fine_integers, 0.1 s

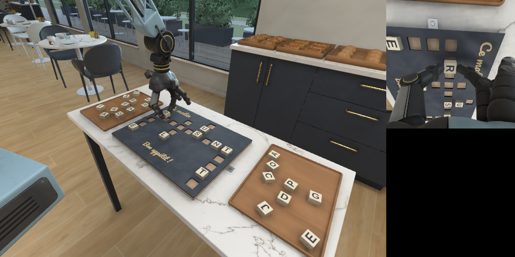R 691 -37 61, 0 0 -100, 94 -35 1, 27, tips 0 -27 176, 30 116 164, 0 23 178, -30 114 165. Camera 58 -404 485, 76 29 -58, 36 -93 1
69127,-3680,6118,25752,17899,18,2679,0,-2731,17555,3034,11638,16421,0,2279,17836,-3035,11447,16468

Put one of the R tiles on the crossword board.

69117,-3582,5604,25719,17929,2,1185,0,-2518,17485,3034,11811,16335,0,1908,17742,-3034,11457,16458
